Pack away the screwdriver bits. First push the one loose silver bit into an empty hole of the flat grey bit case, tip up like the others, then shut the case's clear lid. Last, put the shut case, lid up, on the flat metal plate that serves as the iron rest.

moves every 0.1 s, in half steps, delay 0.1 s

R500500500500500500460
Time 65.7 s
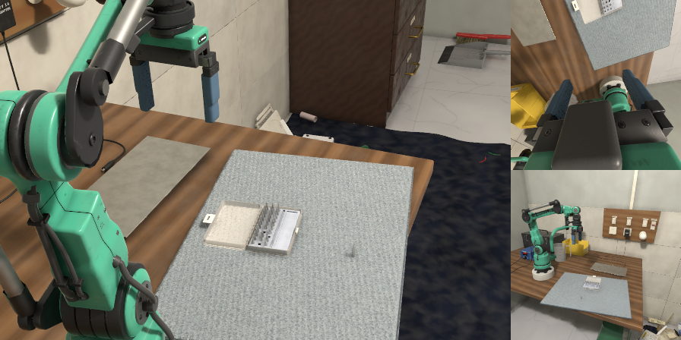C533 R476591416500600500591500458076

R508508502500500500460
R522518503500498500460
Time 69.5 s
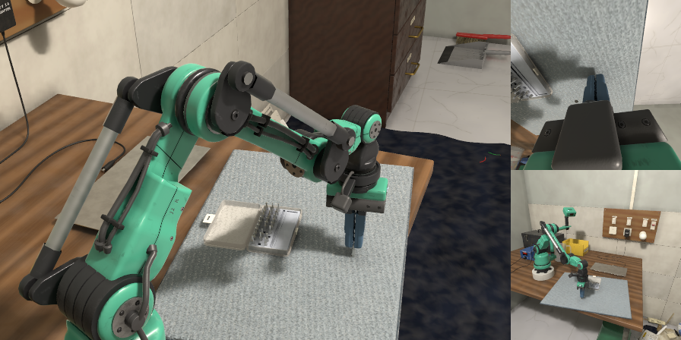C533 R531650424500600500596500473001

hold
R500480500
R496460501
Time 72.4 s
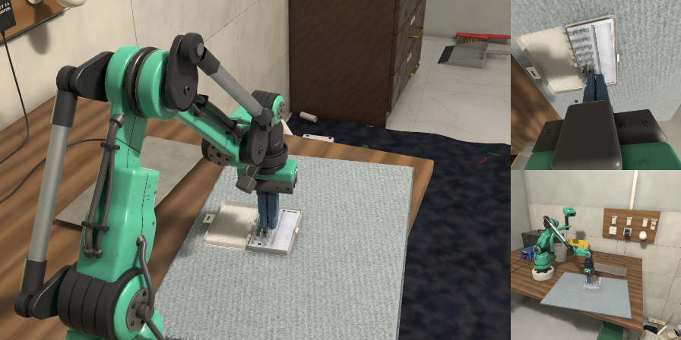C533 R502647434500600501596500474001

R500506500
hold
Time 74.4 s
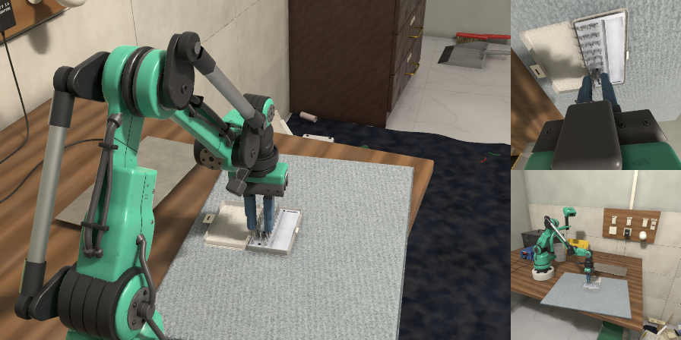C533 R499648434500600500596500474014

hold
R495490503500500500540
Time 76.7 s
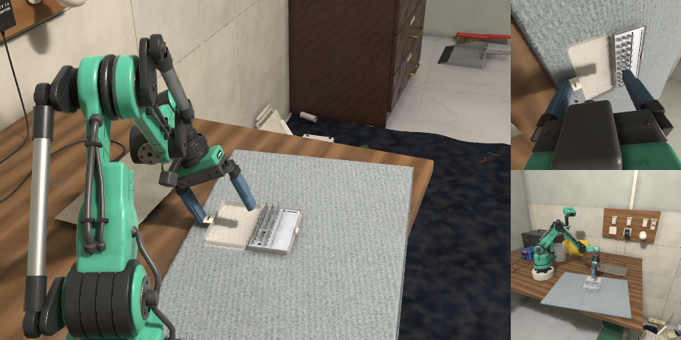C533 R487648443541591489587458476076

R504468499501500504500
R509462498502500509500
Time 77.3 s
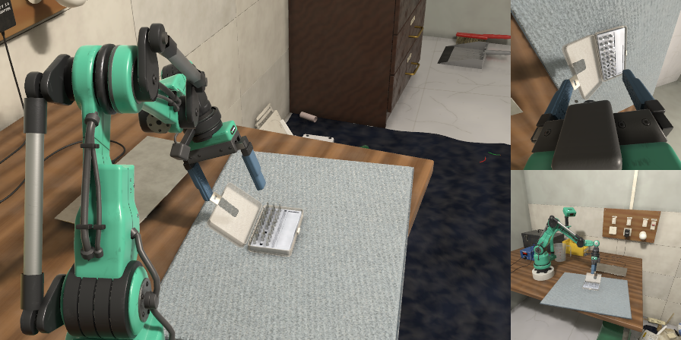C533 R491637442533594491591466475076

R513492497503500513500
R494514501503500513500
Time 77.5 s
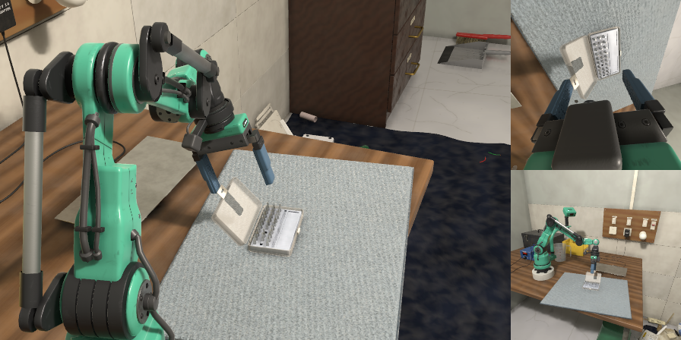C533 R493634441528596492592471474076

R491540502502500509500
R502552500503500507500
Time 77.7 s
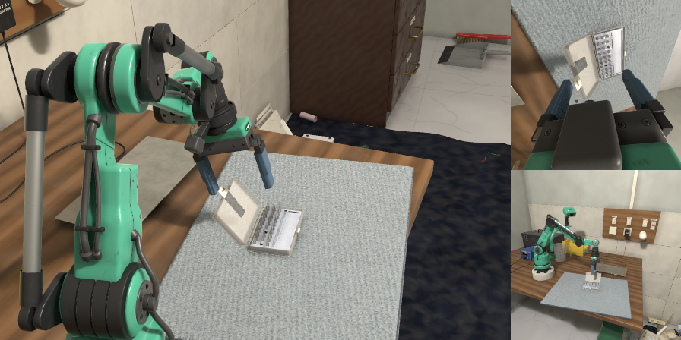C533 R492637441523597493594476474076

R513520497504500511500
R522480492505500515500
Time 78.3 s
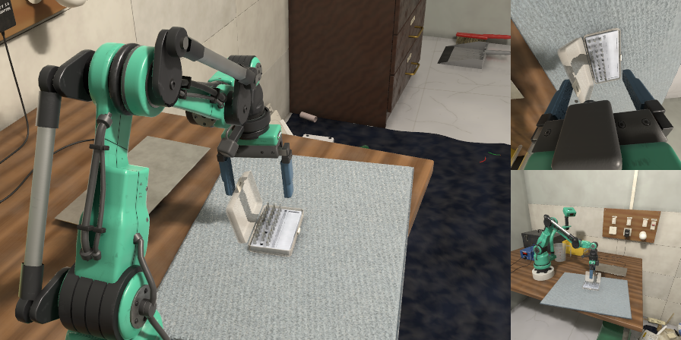C533 R500637439506600498596494474076

R552506487
R554514487
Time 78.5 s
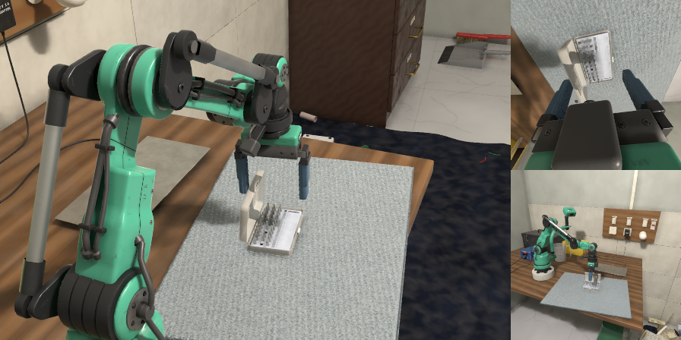C533 R505636438500600500596500473076

R550524486500500500500
R542532486
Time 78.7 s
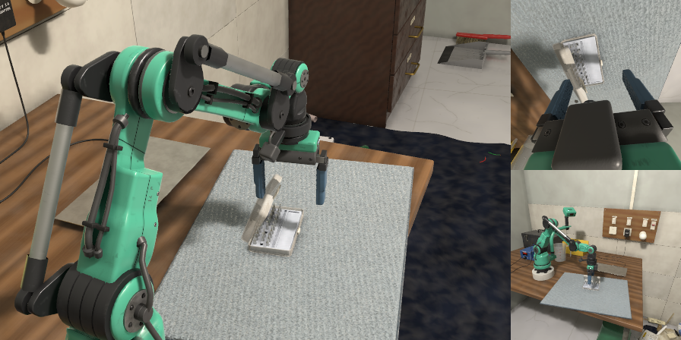C533 R511638436500600500596500473076

R533536491
R524534495
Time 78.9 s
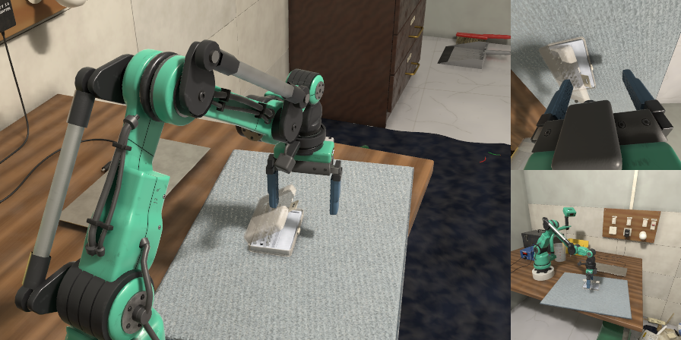C533 R515642435500600500596500473076

R515530495
R509524498
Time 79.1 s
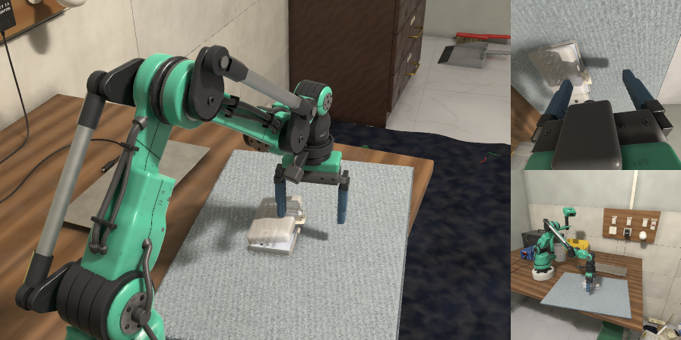C533 R518646435500600500596500473076

hold
hold
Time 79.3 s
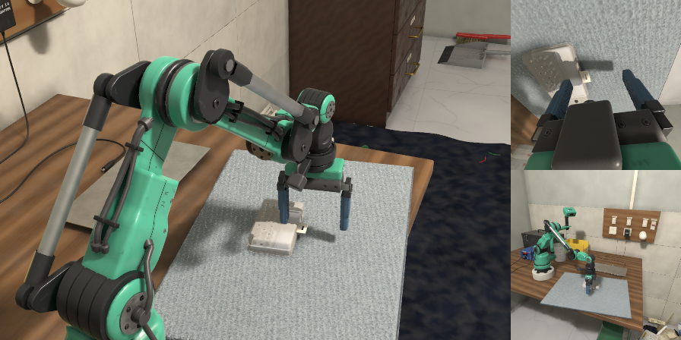C533 R518648434500600500596500474076

hold
R490490498
R474480497
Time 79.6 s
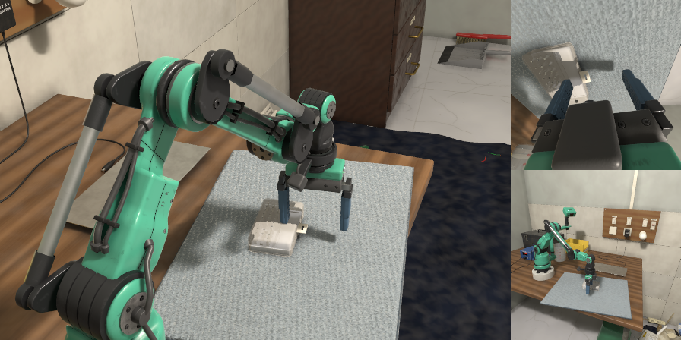C533 R518648434500600500596500474076

R448486495
R430498493
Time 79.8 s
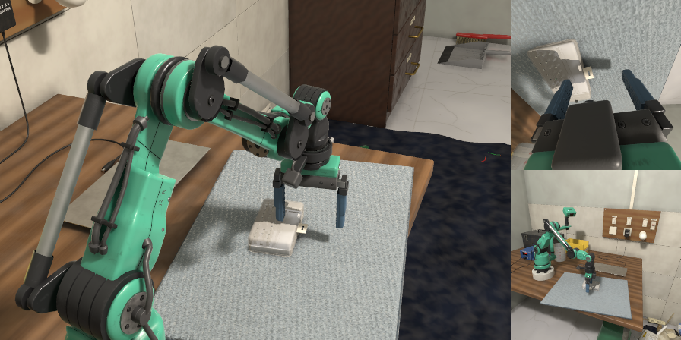C533 R516646434500600500596500473076

R436502492
R458502495
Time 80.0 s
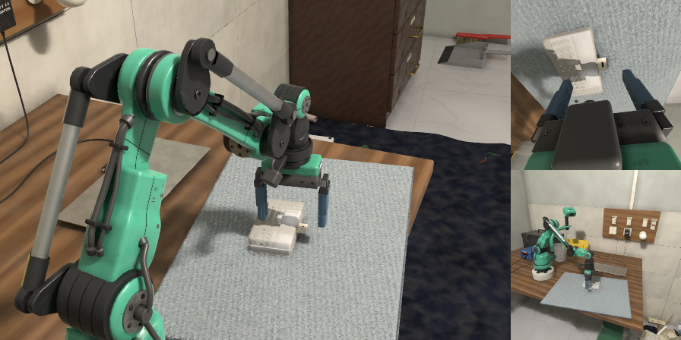C533 R508645433500600500596500473076

R476500497
hold
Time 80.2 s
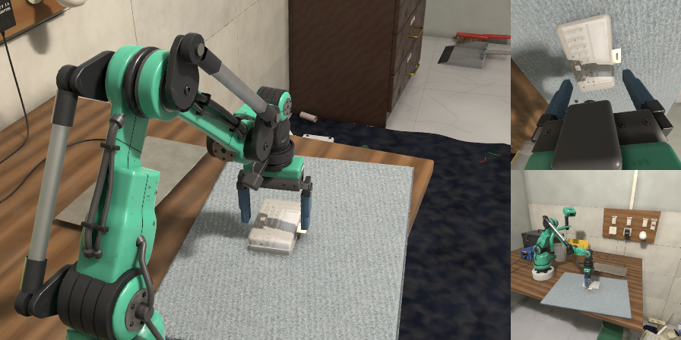C533 R503645433500600500596500473076

hold
hold
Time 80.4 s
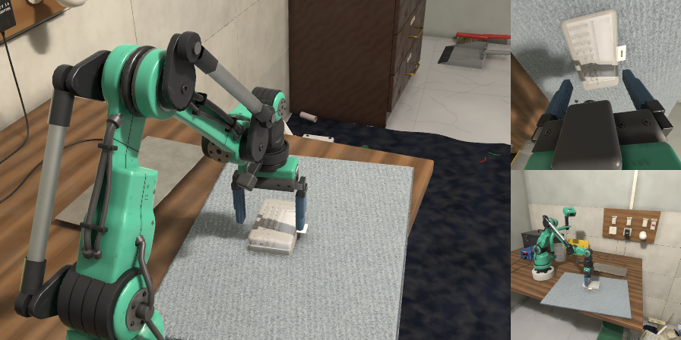C533 R502645433500600500596500473076

R504516499
R506532499
R506536499
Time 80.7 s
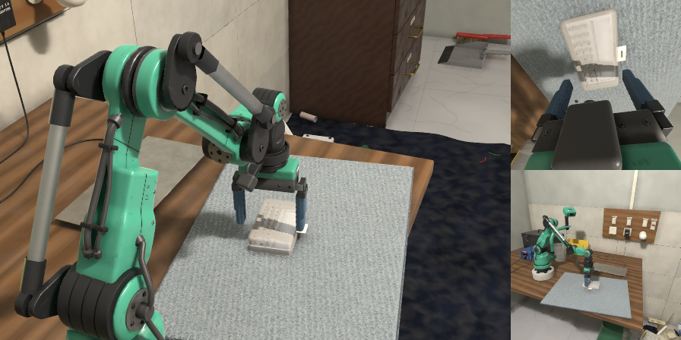C533 R503647432500600500596500473076

R502532498
R500520500
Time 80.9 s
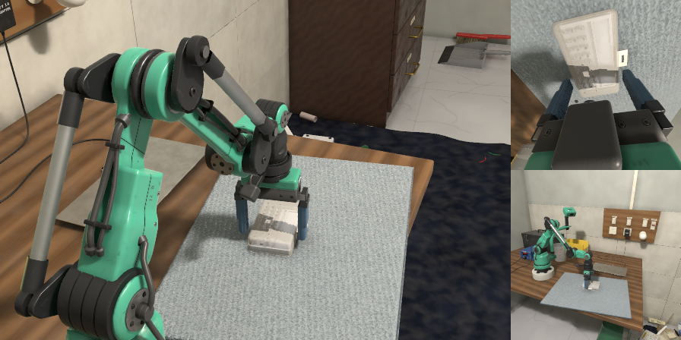C533 R503651432500600500596500473076

hold
hold
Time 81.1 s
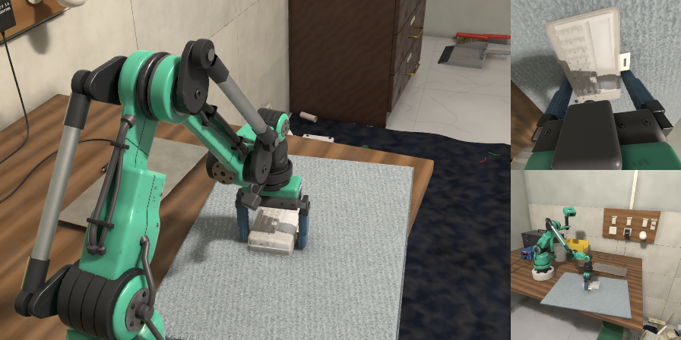C533 R503653432500600500596500473076

R500500500500498500492
hold
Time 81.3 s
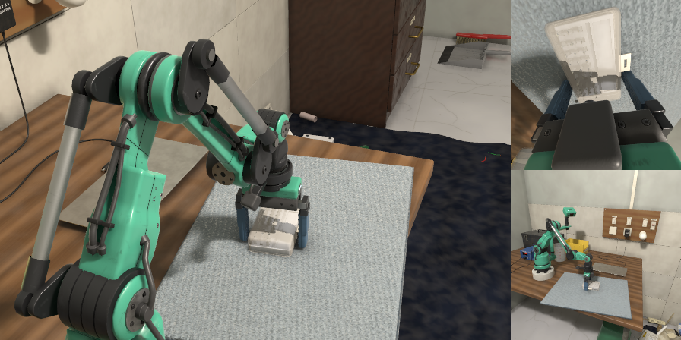C533 R503653432500600500596500473076

hold
hold
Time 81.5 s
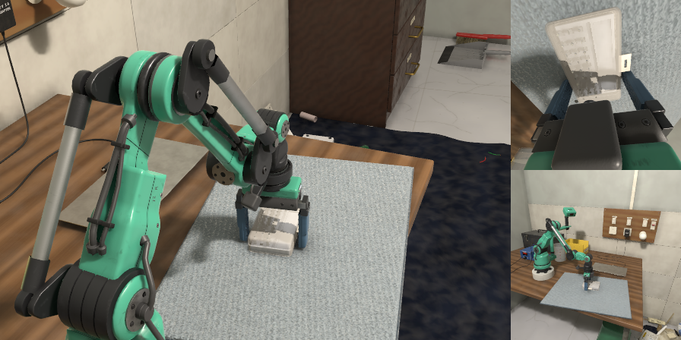C533 R503653432500600500597500474076

R500500500500502500492
hold
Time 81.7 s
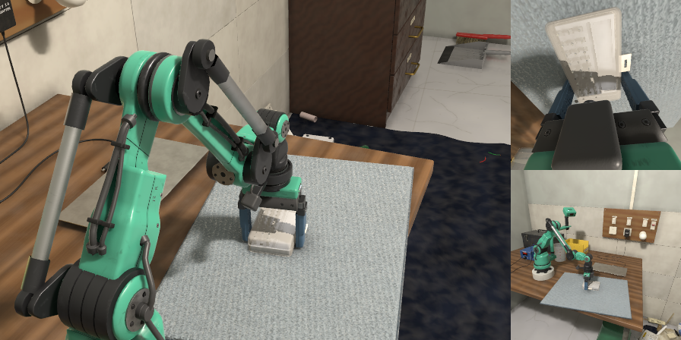C533 R503653432500600500597500474068

R500500500500500500492
hold
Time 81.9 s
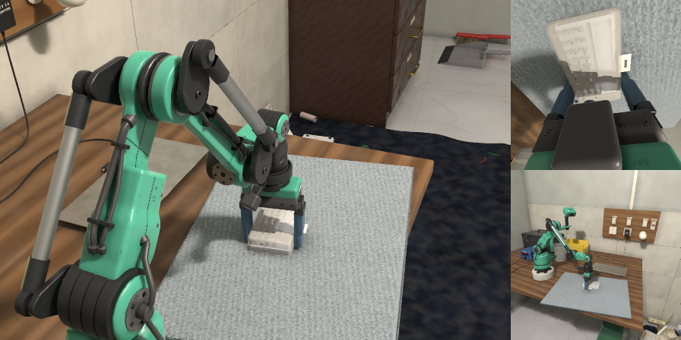C533 R503653432500600500596500474063

R500500500500500500492
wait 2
R500482500
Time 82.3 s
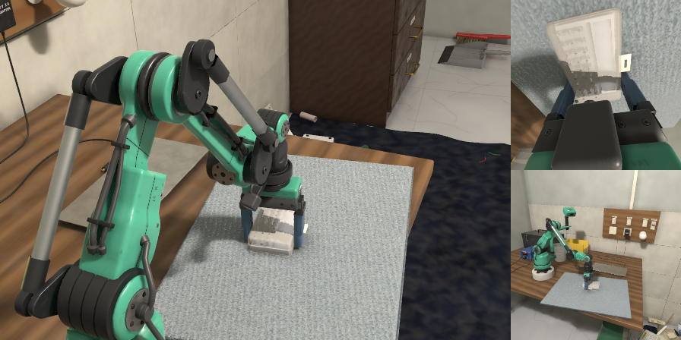C533 R503653432500600500596500474063

R495462503
R476460515
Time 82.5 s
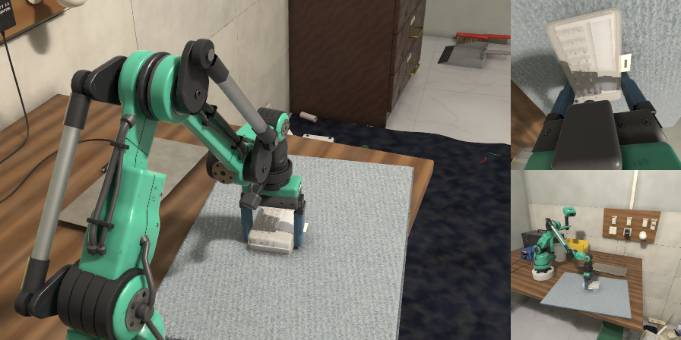C533 R503652432500600500596500474063

R455466529500502500500
R434480541500506500500
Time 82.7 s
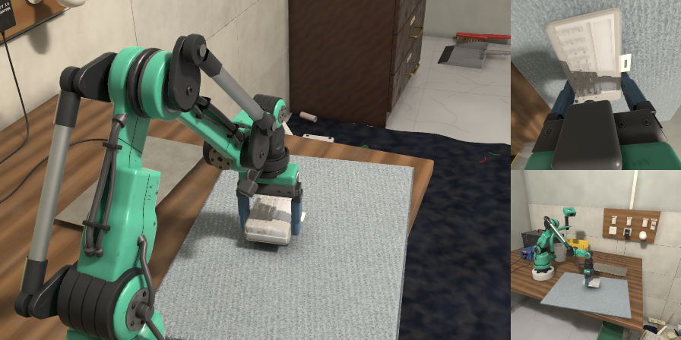C533 R501647434500600500596500474063

R422492551502508500500
R415498555502506500500
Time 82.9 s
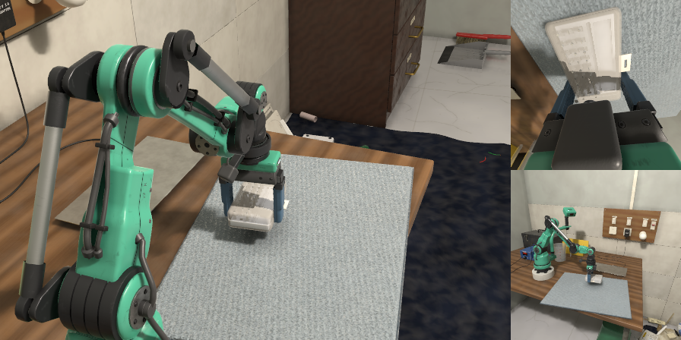C533 R494645438500600499596500472063

R412500557500506500500
R412500557500508500500
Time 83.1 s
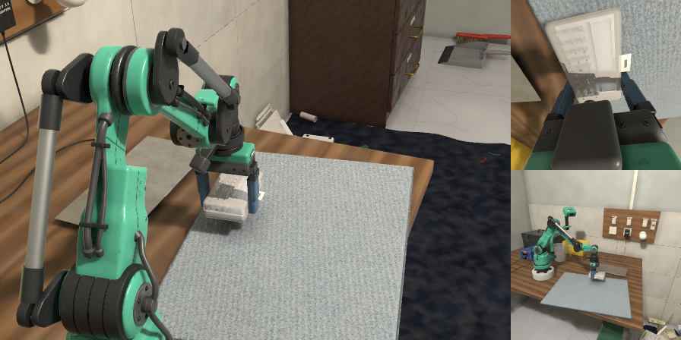C533 R485645444500600500595500469063

R415500555502508502500
R412500557502506502500
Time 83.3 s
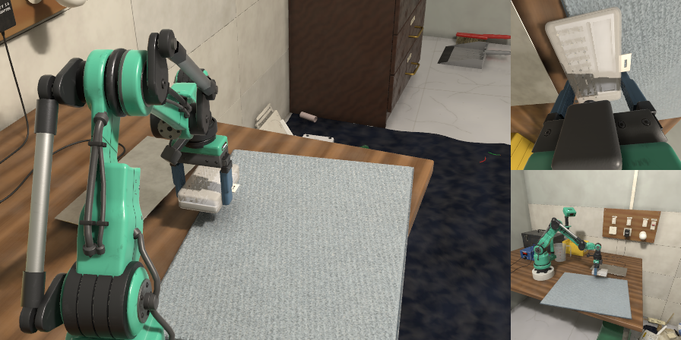C533 R476645450501600499594499467063

R412500557500506500500
R412500557500506500500
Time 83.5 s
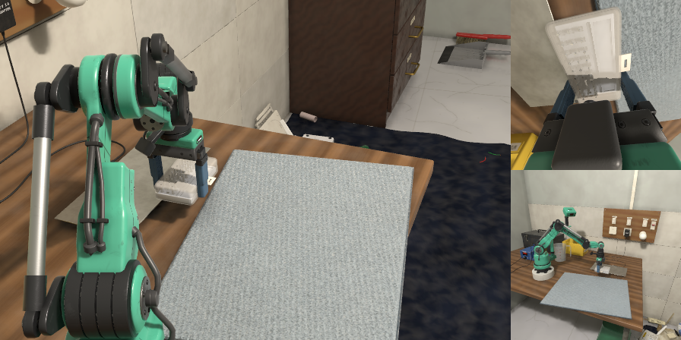C533 R466645456500600500593500464063

R412502557502506500500
R426508548502506500500
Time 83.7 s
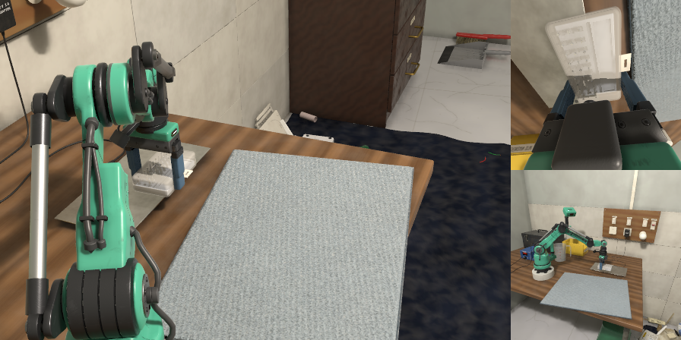C533 R457645462500600499593499462063

R443516537502506500500
R464526525
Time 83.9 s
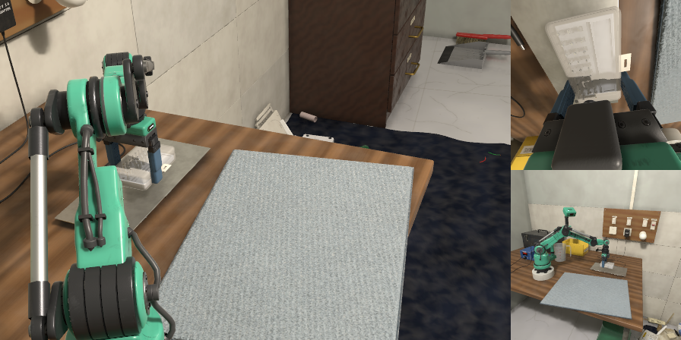C533 R448645468500600500592500460063

R483528513
R495518503
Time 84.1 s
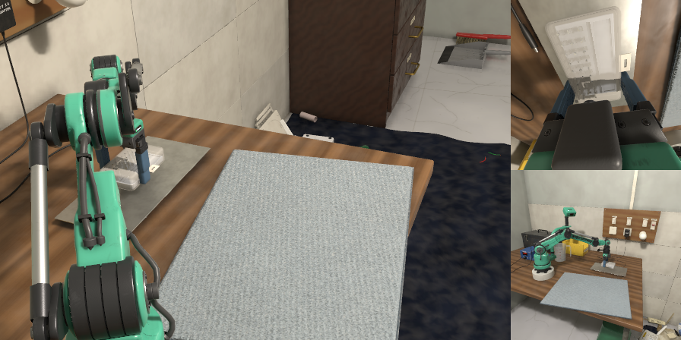C533 R444648471500600500591500459063

hold
hold
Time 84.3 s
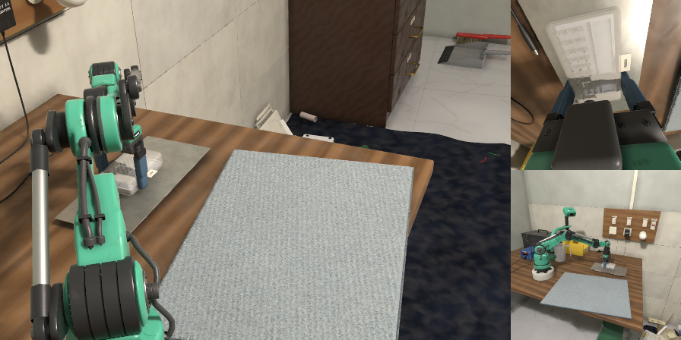C533 R443650471500600500591500459063

hold
R500506500
R500512500
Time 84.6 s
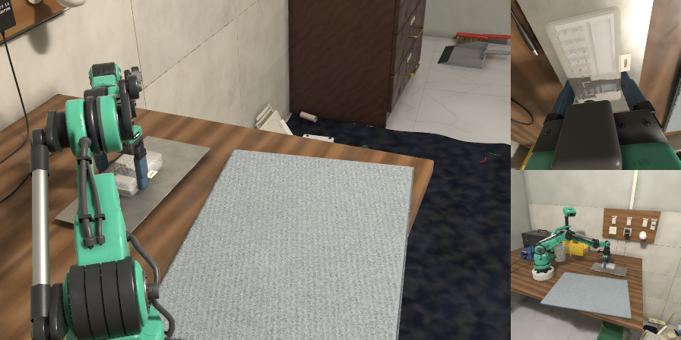C533 R443650471500600500591500459063

R500510500
R500508500
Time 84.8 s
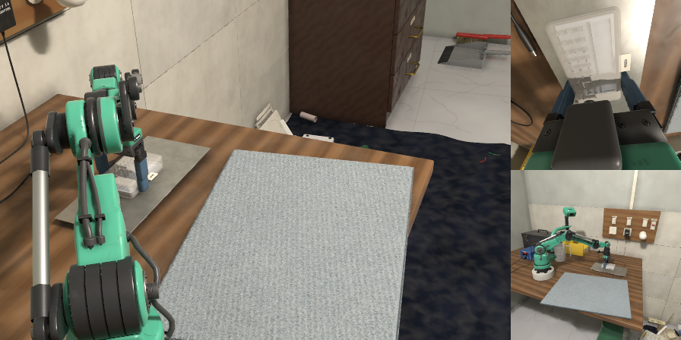C533 R443652471500600500591500459063

hold
hold
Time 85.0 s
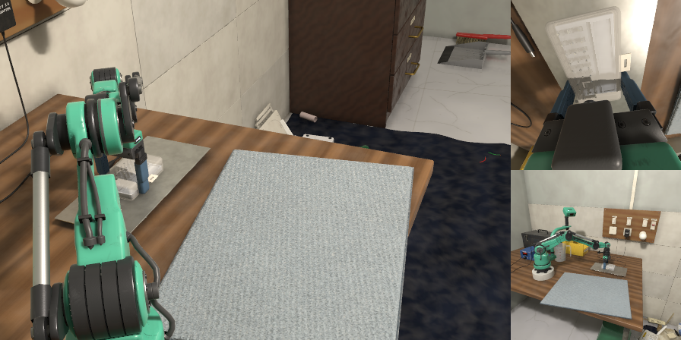C533 R443653471500600500591500459063

hold
hold
R500502500500500500513
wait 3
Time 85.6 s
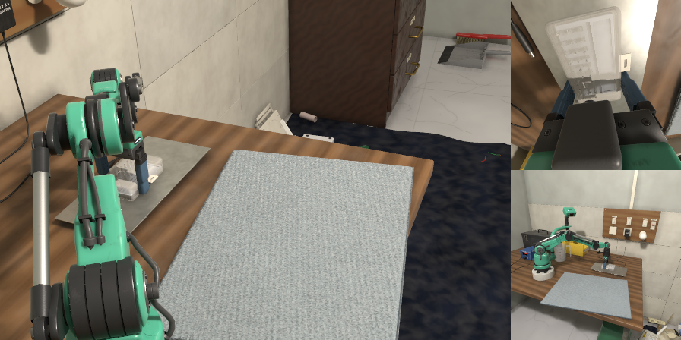C533 R443653471500600500591500459063

hold
hold
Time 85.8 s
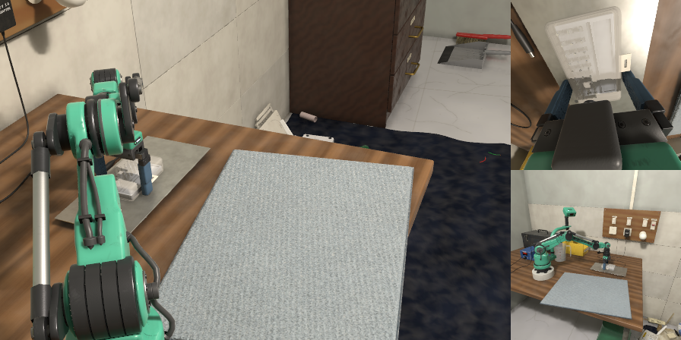C533 R443653471500600500591500459076

R500492500
R500476500
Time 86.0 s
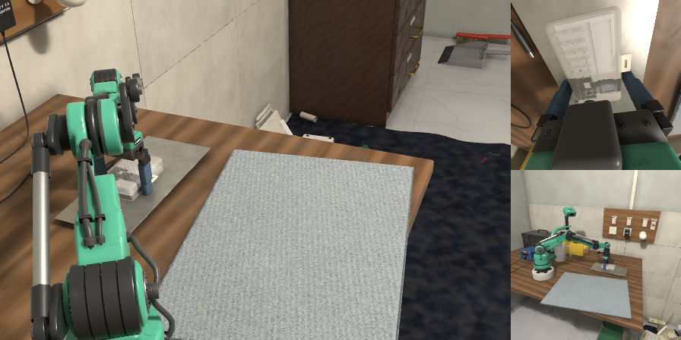C533 R443653471500600500591500459076

R500460498
R501446494
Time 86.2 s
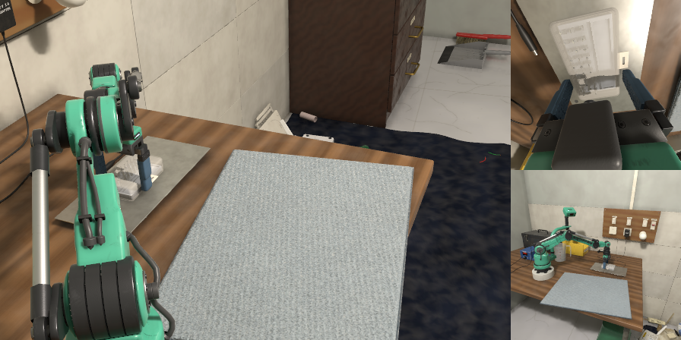C533 R443650471500600500591500459076

R503438486
R505438477
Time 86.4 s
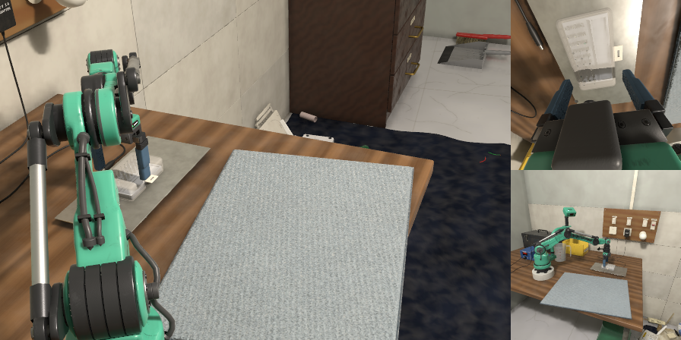C533 R443643470500600500591500459076

R505448475
R502464480
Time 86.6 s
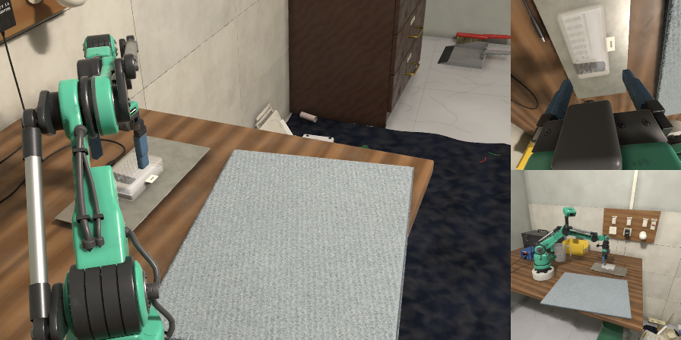C533 R444637467500600500591500459076

R501478488
hold
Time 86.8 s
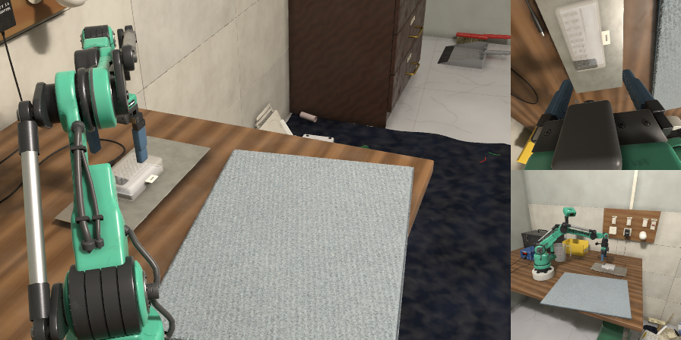C533 R444633465500600500591500459076

hold
hold
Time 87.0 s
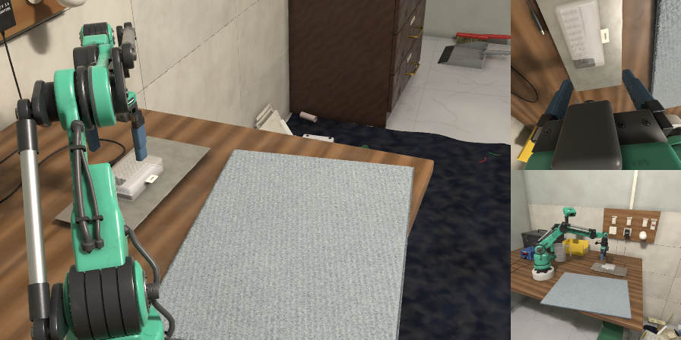C533 R444633465500600500591500459076

hold
hold
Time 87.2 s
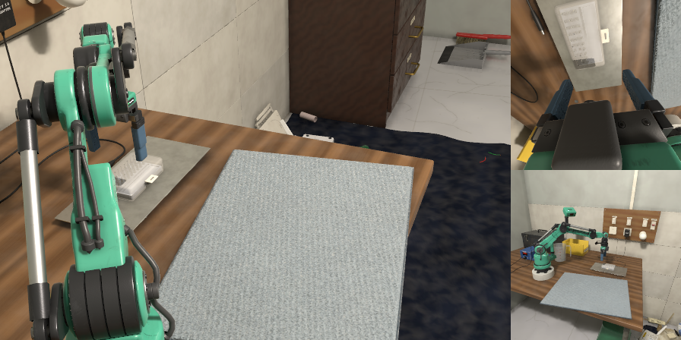C533 R444633465500600500591500459076

hold
hold
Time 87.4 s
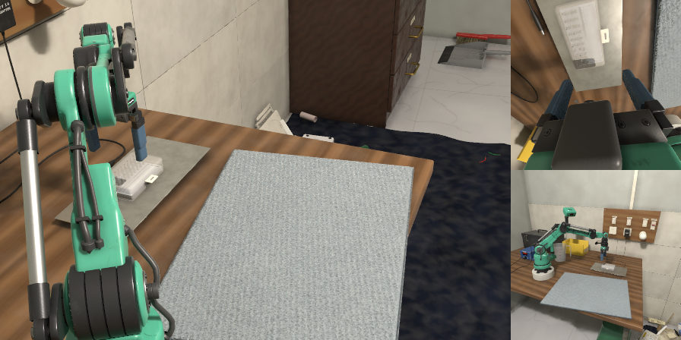C533 R444633465500600500591500459076

hold
hold
